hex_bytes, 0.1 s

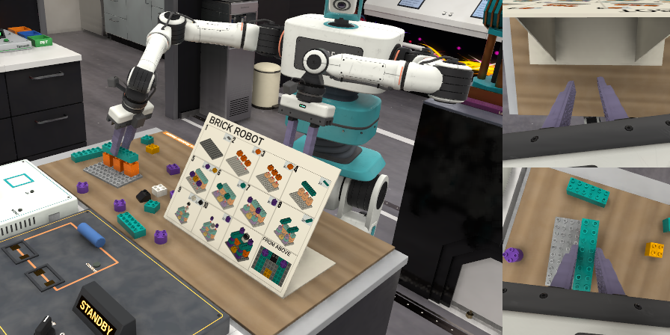R -353 664 1424, -32 92 24, 60 0 80, 31. L 144 561 1167, -12 98 -17, -81 0 59, 41. Base. Camera 748, 3 44 90, 100 -6 0

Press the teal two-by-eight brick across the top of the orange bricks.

7F480081A800800800E2E800800800800800800AEE800800800
